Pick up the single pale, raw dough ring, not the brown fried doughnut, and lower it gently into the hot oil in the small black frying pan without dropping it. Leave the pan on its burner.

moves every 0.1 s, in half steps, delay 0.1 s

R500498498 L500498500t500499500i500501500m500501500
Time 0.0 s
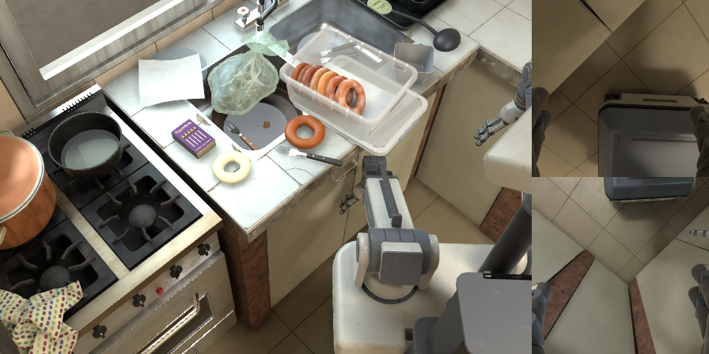C556 R655814491500600501400500503126t500425646i512574647m488574647e654763468 L571910494501600500600499496126t500575645i512426647m488426647e570837472

R506498500500502500500 L516498496500504500500t500491500i500509500m500509500
R519498499500506500500 L541496492500512500500t500488500i500512500m500512500
R530498497500508500500 L572490485500522500500t500489500i500511500m500511500
R536498497500510500500 L599484477500530500500t500492500i500511500m500511500
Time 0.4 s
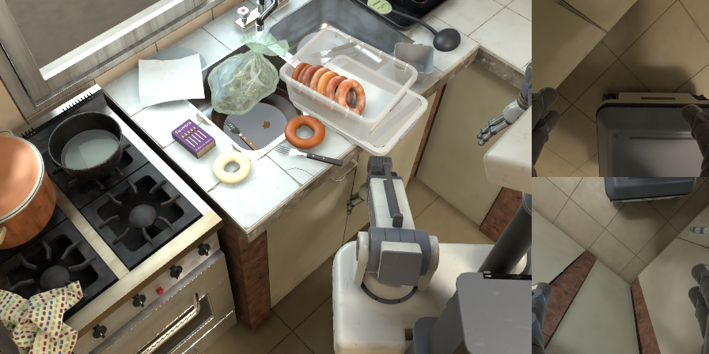C556 R657814491500600501400500506126t500425646i512574647m488574647e656763468 L576910493500600500600500490112t500565646i512436647m488436647e573837471

R536498497500510500500 L615474471500534500500t500493500i500511500m500511500
R532498496500510500500 L621460471500536500500t500494500i500511500m500511500
R522498495 L614440475500534500500t500494500i500511500m500511500
L603418483500530500500t500494500i500511500m500511500
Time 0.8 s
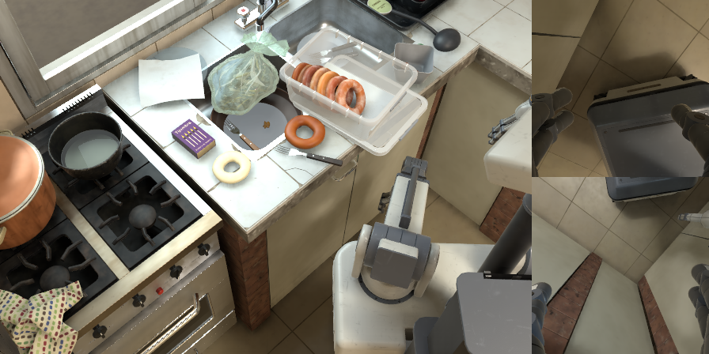C556 R664814491499600501401499513126t500425646i512574647m488574647e662763468 L601903487499600500594501466091t500557646i512449647m488449647e591833467

L584396494499522498500t500493500i500511500m500511500
L560380507499514498500t500492500i500511500m500511500
R498496500500502500500 L537372516500508498500t500491500i500510500m500510500
L521366522t500491500i500505500m500505500
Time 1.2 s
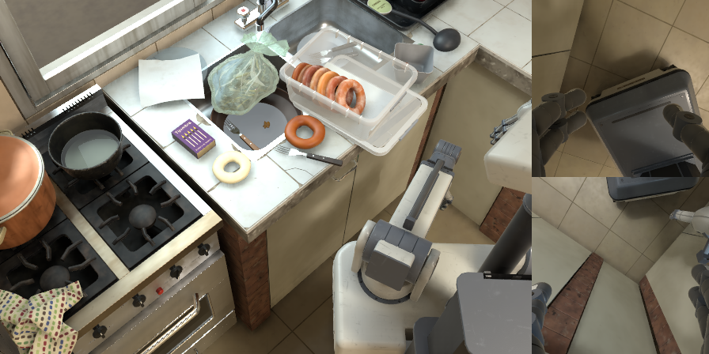C556 R665814490500600501401500513126t500425646i512574647m488574647e662763467 L617881487500600500588501452069t500548646i512462647m488462647e605817465

L513364524503500497500t500491500i500504500m500504500
L509362523505498495500t500490500
L506362518508500494500t500497499i500505499m500505499
L506362516510500494500t500488498i500511498m500511498
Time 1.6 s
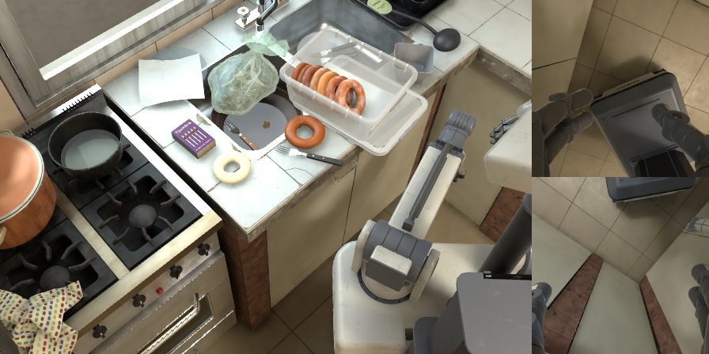C556 R665814490500600500401499514126t500425646i512574647m488574647e662763467 L620852491502600504587500452053t500537646i512467647m488467647e607795467

L505362512514498493500t500496499i500502499m500502499
L502362509517498492500t500499500i500497500m500497500
R500498498 L499362506517500490500i500494501m500494501
L498360501519500490500
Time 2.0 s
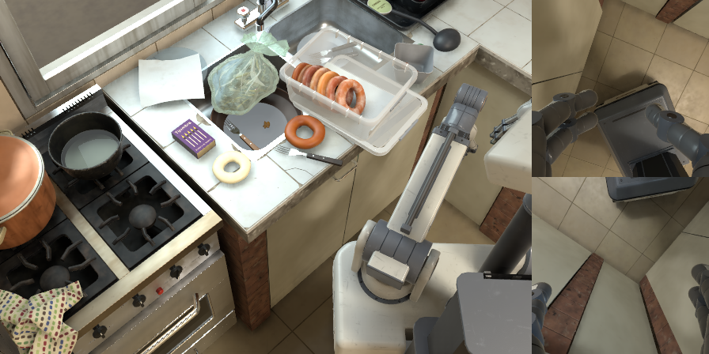C556 R665814490500600500401499514126t500425646i512574647m488574647e662763468 L621823493508599514588500452046t500533645i512470646m488470646e605774464

L492360498521498489500
L483362496522496487500
L466368497522492487500
L446374501521488489500
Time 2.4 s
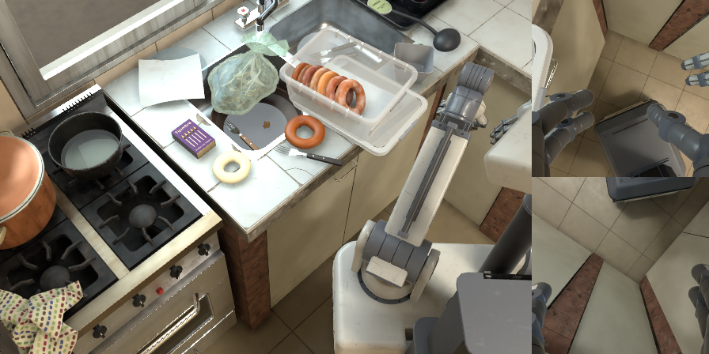C556 R665814490499600500401499514126t500425646i512574647m488574647e662763467 L620798493515595527588500452049t500534645i512467647m488467647e601753458

L422388507521480491500
L401406514518474494500
L384430518513468497500
L373450522509466498500
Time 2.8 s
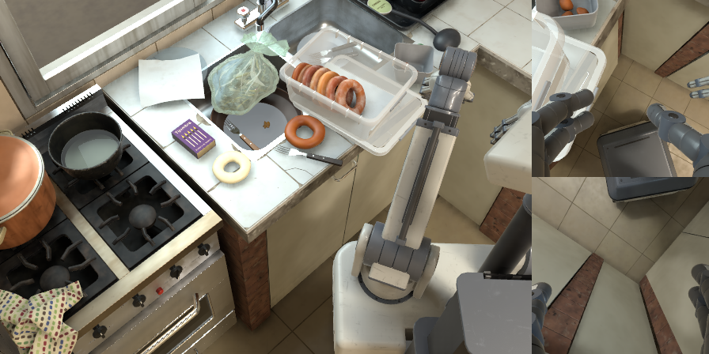C556 R665814490499600500401499514126t500425646i512574647m488574647e663763467 L605775494517589543593500464049t500534645i512467647m488467647e589738452

L366468524506462500500
L363482521504460501500
L362494517501460502500
L361502512498462501500
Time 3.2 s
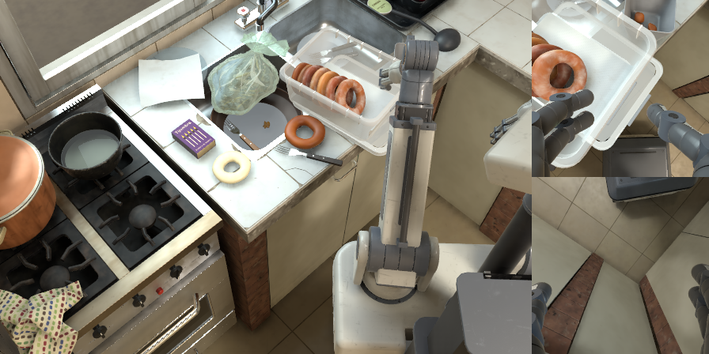C556 R665814490499600501401499514126t500425646i512574647m488574647e663763467 L575767500504586550600499493049t500534645i512467647m488467647e573733452

L360508506496462501500
L360510498494460500500
L362514490492460500500
L362518484490462499500
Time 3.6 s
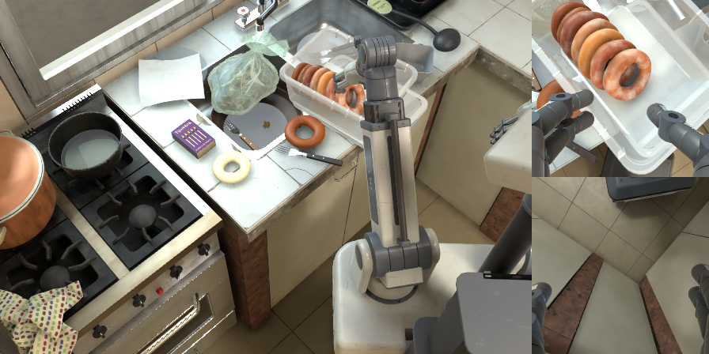C556 R665814490499600501401499514126t500425646i512574647m488574647e663763467 L549769501493588547599499516049t500534645i512467647m488467647e557733455

L364522476488464499500
L366524468486464497500
L368526460486464497500
L370528453487464495500
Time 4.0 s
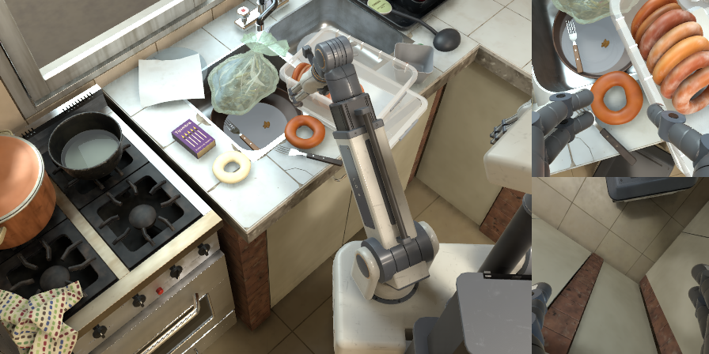C556 R665814490499600501401499514126t500425646i512574647m488574647e663763467 L521774496484592537591499541049t500534645i512467647m488467647e538735457

L374530445487464495500
L377532438487466493500
L383534431487466493500
L387536424488466491500
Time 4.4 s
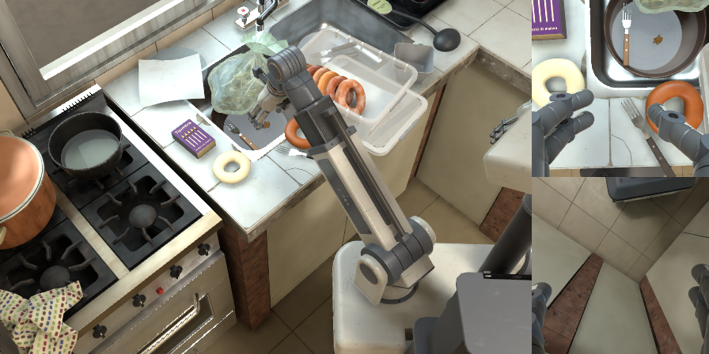C556 R665814490499600501401499514126t500425646i512574647m488574647e663763467 L492781484482596522576499565049t500534645i512467647m488467647e518737456

L396536422488468491500
L407536421490470491500
L423530429492474492500
L442524442494480492500
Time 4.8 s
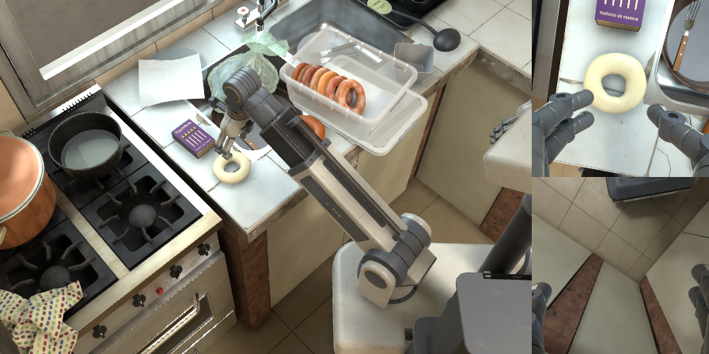C556 R665814490499600501401499514126t500425646i512574647m488574647e663763467 L471789468486598511560499580049t500534645i512467647m488467647e498742449

L466514463495488497500
L488504483
hold
hold
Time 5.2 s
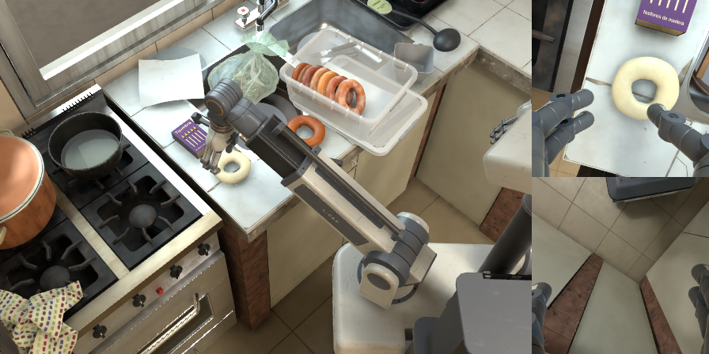C556 R665814490500600501401499514126t500425646i512574647m488574647e662763467 L465792461488599508554500584049t500534645i512467647m488467647e490744445

L500498500500500500500
hold
hold
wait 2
L500516502499500498500
